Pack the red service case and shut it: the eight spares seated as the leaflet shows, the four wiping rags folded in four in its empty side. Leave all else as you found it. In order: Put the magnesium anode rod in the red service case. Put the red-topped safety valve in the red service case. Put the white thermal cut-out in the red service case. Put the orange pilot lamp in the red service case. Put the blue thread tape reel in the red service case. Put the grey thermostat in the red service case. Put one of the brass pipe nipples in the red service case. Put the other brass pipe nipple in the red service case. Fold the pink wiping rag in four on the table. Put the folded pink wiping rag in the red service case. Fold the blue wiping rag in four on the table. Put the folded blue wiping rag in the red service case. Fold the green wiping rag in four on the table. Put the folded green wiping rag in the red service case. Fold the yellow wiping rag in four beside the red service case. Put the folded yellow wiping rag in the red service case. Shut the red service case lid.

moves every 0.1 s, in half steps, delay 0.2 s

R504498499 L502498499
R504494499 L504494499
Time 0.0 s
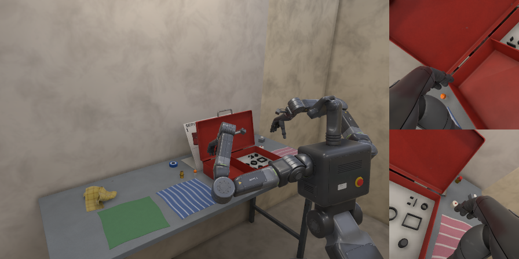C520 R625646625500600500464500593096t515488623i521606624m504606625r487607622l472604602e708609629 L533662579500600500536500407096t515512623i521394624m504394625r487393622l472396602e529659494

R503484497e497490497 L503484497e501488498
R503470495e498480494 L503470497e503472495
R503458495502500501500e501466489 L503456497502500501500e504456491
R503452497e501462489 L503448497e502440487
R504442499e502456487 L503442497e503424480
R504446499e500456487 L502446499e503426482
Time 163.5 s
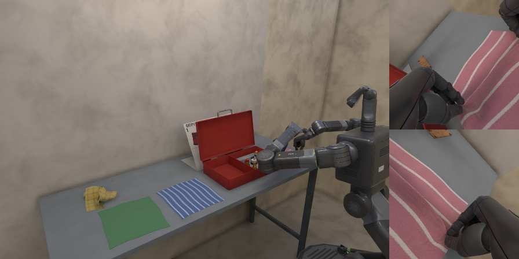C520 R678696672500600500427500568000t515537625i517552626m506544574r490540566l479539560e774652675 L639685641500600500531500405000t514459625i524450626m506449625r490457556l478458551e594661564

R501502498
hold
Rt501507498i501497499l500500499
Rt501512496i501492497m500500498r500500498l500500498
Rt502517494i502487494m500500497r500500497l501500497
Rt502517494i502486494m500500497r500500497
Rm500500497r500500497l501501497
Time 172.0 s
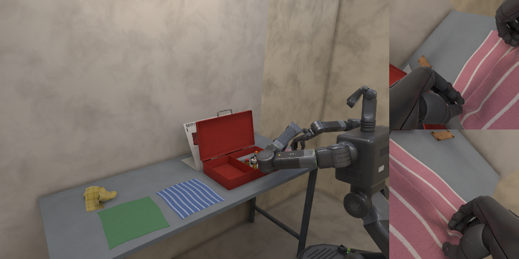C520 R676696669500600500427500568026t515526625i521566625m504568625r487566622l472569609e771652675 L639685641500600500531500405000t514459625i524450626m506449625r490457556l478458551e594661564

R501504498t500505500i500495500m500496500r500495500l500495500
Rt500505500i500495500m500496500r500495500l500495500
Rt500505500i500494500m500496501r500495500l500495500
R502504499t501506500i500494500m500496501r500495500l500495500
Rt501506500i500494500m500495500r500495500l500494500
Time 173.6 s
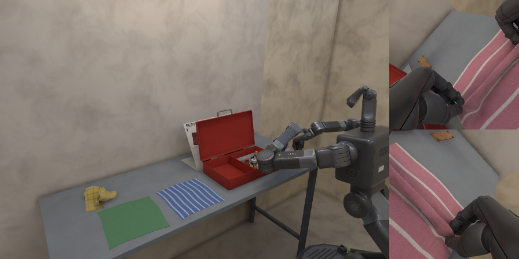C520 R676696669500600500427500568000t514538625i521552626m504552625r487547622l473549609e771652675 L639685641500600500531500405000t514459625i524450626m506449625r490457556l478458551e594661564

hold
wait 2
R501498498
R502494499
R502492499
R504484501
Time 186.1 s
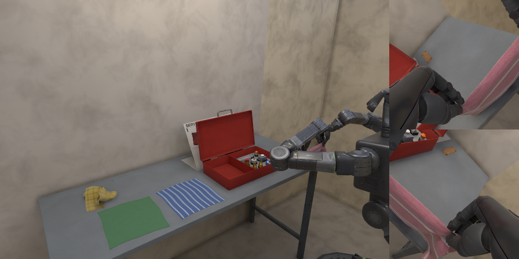C520 R699668636500600500426500568000t514541624i522552626m503551625r487547622l473549609e785638656 L659668609500600500532500405000t514459625i524450626m506449625r490457556l478458551e604648546

hold
L499500498
hold
hold
hold
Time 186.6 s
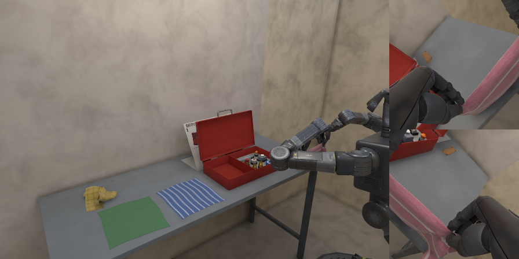C520 R699668636500600500426500568000t514541624i522552626m503551625r487547622l473549609e785638656 L659669609500600500532500405000t514459625i524450626m506449625r490457556l478458551e604648546

B498500500
B489500500
B474500500
L504496493500500500500 B462499500
B461499500
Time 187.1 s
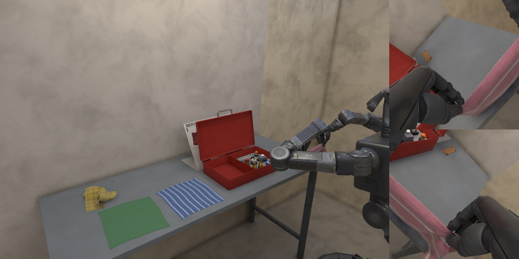C520 R699668636500600500426500568000t514541624i522552626m503551625r487547622l473549609e786638655 L659669609500600500532500405000t514459625i524450626m506449625r490457556l478458551e605648545

B472499500
hold
hold
hold
hold
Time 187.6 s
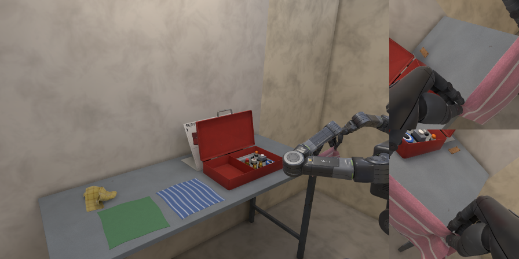C520 R710667620499600501426499568000t514541624i522552626m503551625r487547622l473549609e794638643 L669668594499600501532501405000t514459625i524450626m506449625r490457556l478458551e613648532

hold
L507492490
hold
hold
R499500502
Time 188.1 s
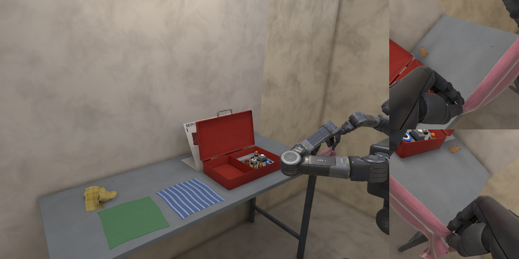C520 R708668622500600500426500568000t514541624i522552626m503551625r487547622l473549609e794638643 L667669596500600500532500405000t514459625i524450626m506449625r490457556l478458551e613648533

hold
hold
hold
hold
hold
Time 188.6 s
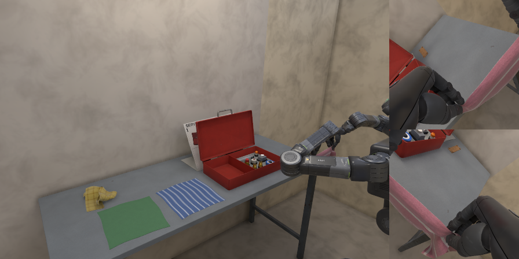C520 R708668623500600500426500568000t514541624i522552626m503551625r487547622l473549609e794638643 L667669596500600500532500405000t514459625i524450626m506449625r490457556l478458551e613648533

hold
hold
hold
hold
hold
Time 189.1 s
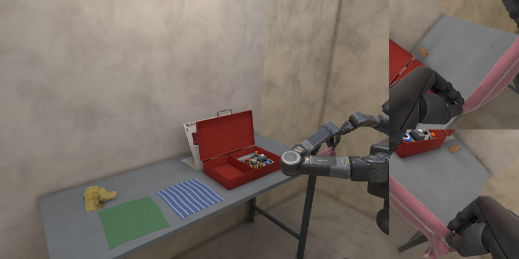C520 R708668623500600500426500568000t514541624i522552626m503551625r487547622l473549609e794638643 L667669596500600500532500405000t514459625i524450626m506449625r490457556l478458551e613648533

hold
hold
hold
hold
hold
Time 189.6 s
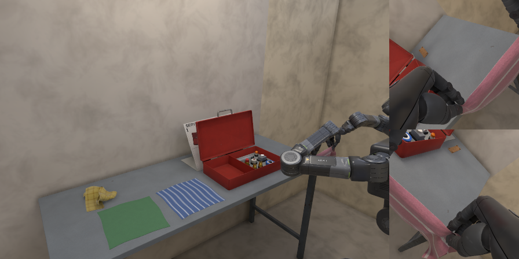C520 R708668623500600500426500568000t514541624i522552626m503551625r487547622l473549609e794638643 L667669596500600500532500405000t514459625i524450626m506449625r490457556l478458551e613648533

hold
hold
hold
hold
hold
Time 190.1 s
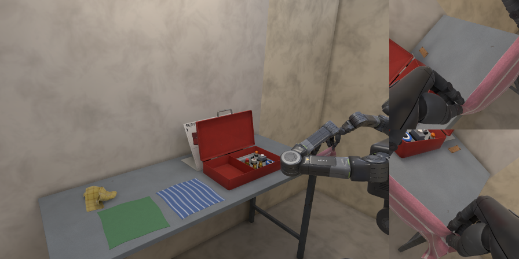C520 R708668623500600500426500568000t514541624i522552626m503551625r487547622l473549609e794638643 L667669596500600500532500405000t514459625i524450626m506449625r490457556l478458551e613648533

hold
R500510500 L500510500
R500524500 L500524500
R498538501 L498538501
R499544502 L496544501
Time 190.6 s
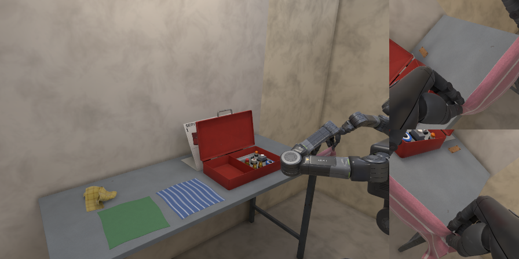C520 R708669623500600500426500568000t514541624i522552626m503551625r487547622l473549609e794639643 L667669596500600500532500405000t514459625i524450626m506449625r490457556l478458551e613649533

R499550502 L496550501
R499550502 L497550503
R497550503 L497548503
R497546505 L495546506
R491540513499500498500 L491540511
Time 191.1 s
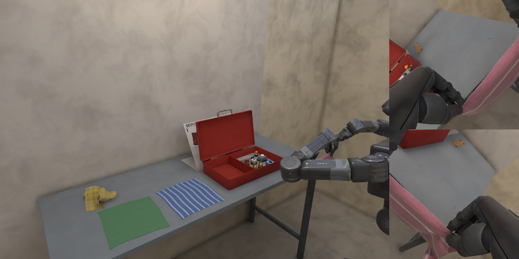C520 R707680624500600500426500568000t514541624i522552626m503551625r487547622l473549609e795646643 L667681597500600500532500405000t514459625i524450626m506449625r490457556l478458551e613656530

R487530520 L485530521498500499500
R480520531497500497500 L478518531
R476510538495500497500e492498502 L474510539495500497500
R473506543495500497500 L472506541495500497500
R473504543495500497500 L472504541495500497500
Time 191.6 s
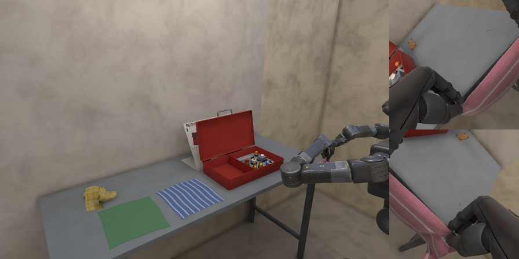C520 R704689628501600499426502568000t514541624i522552626m503551625r487547622l473549609e795651642 L664690602501600498532498405000t514459625i524450626m506449625r490457556l478458551e613660528

R472504541495500497500 L472504541497500497500e504494513
R472504541 L472504541497500497500e504492513
R473504543496500499500 L472504541497500497500
R473504543495500497500 L472504541495500497500
R473502543494500495500 L471502544495500497500
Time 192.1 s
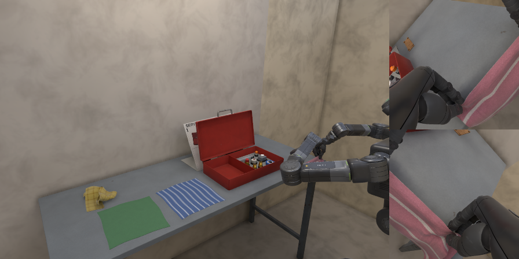C520 R697691639504600494427507568000t514541624i522552626m503551625r487547622l473549609e790650643 L657692612504600494532493405000t514459625i524450626m506449626r490457556l478458551e614660531

R471500544495500497500 L471502544495500497500
R472500541495500497500 L472502541495500497500
R472502541495500497500 L472502541495500497500
R473502543495500497500 L472500541494500495500
R473502543495500497500 L471500544
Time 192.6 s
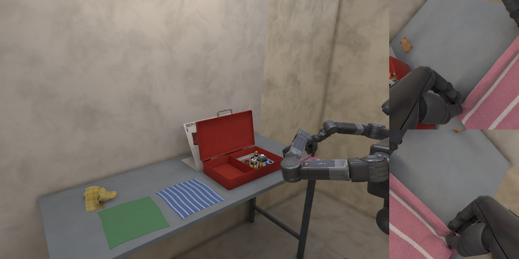C520 R691692649506599490427512567000t514541624i522552626m503551625r487547622l473549609e784651643 L650693622506599490531488406000t514459625i524450626m506449626r490457556l478458551e617659537

R473502543497500497500e462492499 L472502541495500497500
R473500543497500497500e456492498 L472502541495500497500
R473500543495500497500e455492496 L472502541495500497500
R472502541494502495500 L471500544495500497500
R473502543495502497500 L473500543495500497500
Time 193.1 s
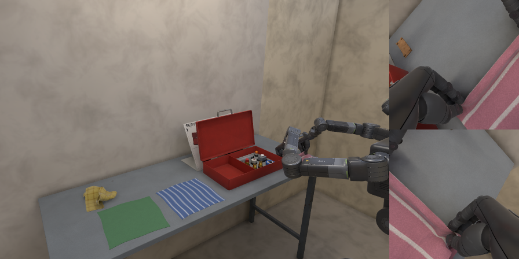C520 R683694661510598485427518566000t514541624i522552626m503551625r487547622l473549609e775649643 L643694634510598484531482407000t514459625i524450626m506449626r490457556l478458551e621657545

R474502541495500497500 L474502539495498497500
R480500533 L478500531497498497500
R486498523499500498500 L484498523
R493498510499500498500
L499498502
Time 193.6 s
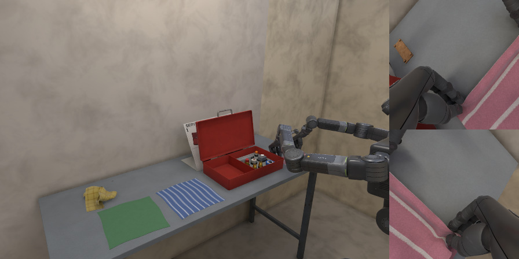C520 R677694671513597480428523565000t514541624i522552626m503551625r487547622l473549609e763648641 L636695644513597479531476408000t514459625i524450626m506449626r490457556l478458551e627655554

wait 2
R502498499
Rt503521491 Lt502483494m500507496
R502496499t502513495i498493497m501499499r500505500l499505500 L501496498t502490496i499504498m500502497r500501502l500501501
Rt501498499i499505499m501509500r500510500l497513501 L501494498t501504499i501490501m501491499r500502507l501502505
R502494499t501487500i499514499m501515500r500522502l499517500 Lt500514499i500485500m500485500r500502506l501503506
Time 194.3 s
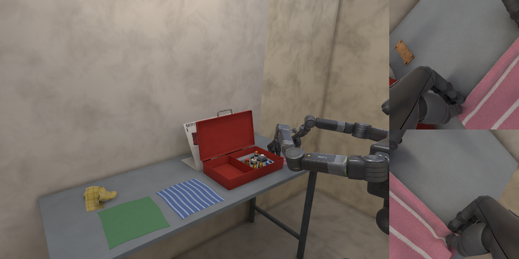C520 R675695672514597479428524565000t514541624i522552626m503551625r487547622l473549609e761648641 L635695646513597480531476408000t514459625i524449626m506449626r490457556l478458551e628654555

R502494499t501484501i499516500m500514500r500515500 L499494498t500516500i499484501m500485501l501502506
R500494500i500511500r500510499l501507499 L500496500i499490499r500500502
R498496501t500495500i500503500m500503500l501505500 L499496502t500505500i500497499m500497500r500500502
R495496504t500499500l501504500 L498496507t500501500i500500499l500500502
R494494508 L495494510r500500502
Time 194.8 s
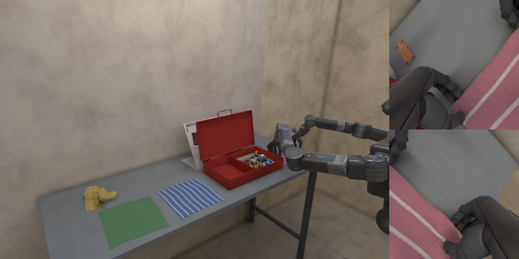C520 R676694673514597479428524565023t515529624i521567626m504566625r487566622l471566610e761648641 L635694646513597480531476408023t515472624i524434626m506434625r490460562l478461557e628654555

R493492510 L493492512r500500502
R491490513 L491490513
R493482512 L493482510
R494470508 L494472508
R499454502 L499454502
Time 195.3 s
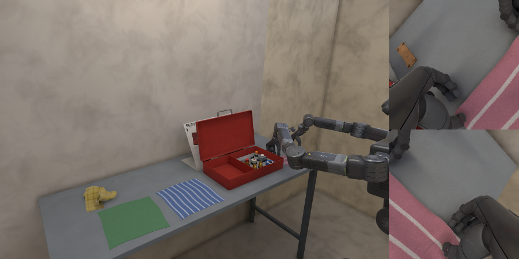C520 R674693675514597479428524565027t515526624i521567625m504568625r487568621l472570609e758647640 L633694648514597480531476408027t515474624i524433625m506432625r490460565l478461560e630653558

R501442498 L501440498
R508426491 L507424490500500500500e497458503
R511418482 L511418482
R514422477e514460504 L514424477
R514440477 L514442477
